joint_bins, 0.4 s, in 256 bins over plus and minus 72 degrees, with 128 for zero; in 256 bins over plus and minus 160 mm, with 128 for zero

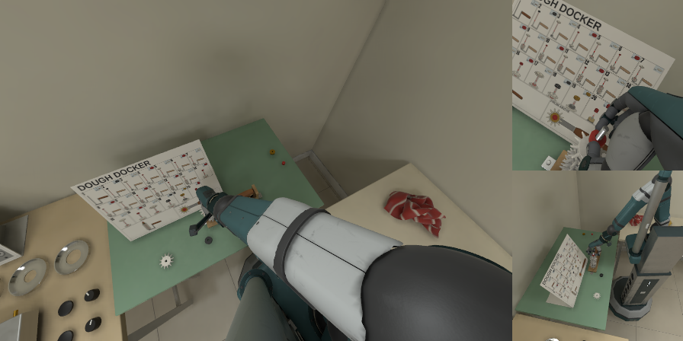R joints -100 15 132 -7 28, -50 470 163, -30 6 -95, 21 98 0, 9, tips 17 30 106, 18 62 108, 6 44 66. Torso joints 691. Base. Head 50 62. Camera -18 222 763, 30 36 -88, 76 -65 0

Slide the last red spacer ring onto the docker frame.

128 133 129 122 128 17 128 128 128 128 129 128 128 128 129 128 128 128 128 128 128
